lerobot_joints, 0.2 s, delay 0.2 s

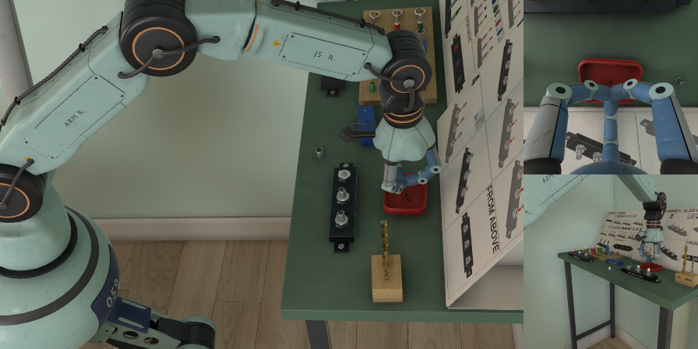R joints -8 37 70 -1 63 -49, 583 81 34, 0 0 -100, 53 85 0, 0, tips 0 -7 132, 7 3 133, -7 4 133. Torso joints 191. Camera 552 -797 958, -16 70 -70, 99 8 -15
{"j1.pos": -7.7, "j2.pos": 37.0, "j3.pos": 69.8, "j4.pos": -1.3, "j5.pos": 62.8, "j6.pos": -49.4, "grip.pos": 0, "thumb_x.pos": 0.0, "thumb_y.pos": -6.5, "thumb_z.pos": 132.1, "index_x.pos": 6.7, "index_y.pos": 2.8, "index_z.pos": 132.7, "middle_x.pos": -6.5, "middle_y.pos": 3.8, "middle_z.pos": 132.6, "t1.pos": 191.2}

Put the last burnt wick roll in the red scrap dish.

{"j1.pos": -7.7, "j2.pos": 37.2, "j3.pos": 70.0, "j4.pos": -1.5, "j5.pos": 62.1, "j6.pos": -49.4, "grip.pos": 0, "thumb_x.pos": 0.0, "thumb_y.pos": -3.0, "thumb_z.pos": 130.1, "index_x.pos": -1.8, "index_y.pos": -0.7, "index_z.pos": 126.2, "middle_x.pos": 1.0, "middle_y.pos": -0.7, "middle_z.pos": 126.6, "t1.pos": 191.2}
